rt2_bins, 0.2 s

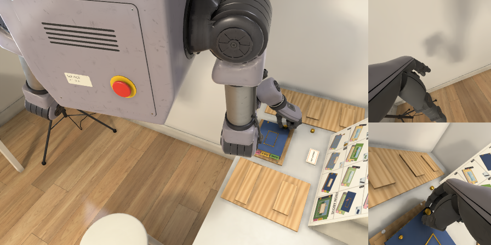R 425 -405 782, -1 0 -100, 23 -97 0, 19, tips 15 30 124, 22 64 125, 5 64 125, -11 40 66, -27 37 59. L 487 386 893, 0 0 -100, -100 0 0, 96, tips 15 12 123, 26 -105 124, 5 -106 125, -16 -106 122, -40 -102 103. Base. Camera -405 -270 1619, 65 23 -73, 29 -96 -5

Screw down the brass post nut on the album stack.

0 127 129 128 128 128 195 211 128 130 128 128 126 128 128 126 128 128 128 128 128 128 128 128 128 128 128 128 128 0 128 128 128 128 128 128 128 128 128 128 128 128 128 128 128 128 128 128
